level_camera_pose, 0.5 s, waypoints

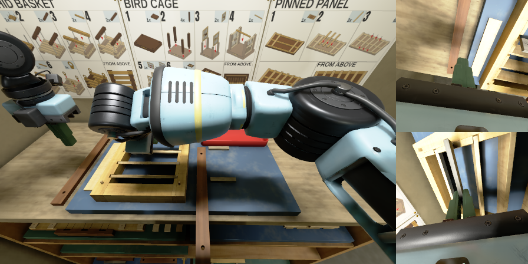R -135 297 327, 0 82 57, 0 57 -82, 6. L -342 262 281, 0 100 -1, 100 0 -1, 0. Base. Head -1 40. Camera 385, 0 64 77, 100 0 0
R466574332500582557500557418006 L415565320500600499600500499000 B500500500 E500500

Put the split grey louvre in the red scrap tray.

R510572344501580560499560420000 L418568320
